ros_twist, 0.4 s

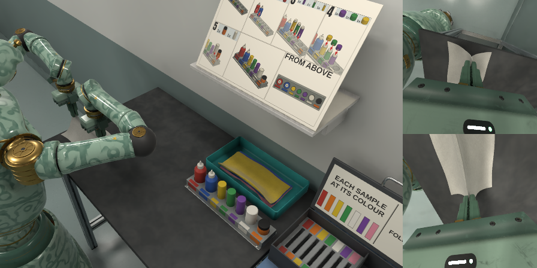R 398 -107 87, 0 0 -100, 100 3 0, 2. L 397 108 86, 0 0 -100, 100 1 0, 2. Base. Camera 5 -1069 962, 52 55 -66, 73 -68 0

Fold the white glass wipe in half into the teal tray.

right_twist: {linear: {x: 0.015, y: 0.000, z: 0.141}, angular: {x: 0.00, y: -0.02, z: 0.00}}
right_gripper: {position: 0.000}
left_twist: {linear: {x: 0.018, y: 0.001, z: 0.141}, angular: {x: 0.01, y: -0.03, z: 0.00}}
left_gripper: {position: 0.000}
cmd_vel: {linear: {x: 0.000, y: 0.000}, angular: {z: 0.000}}
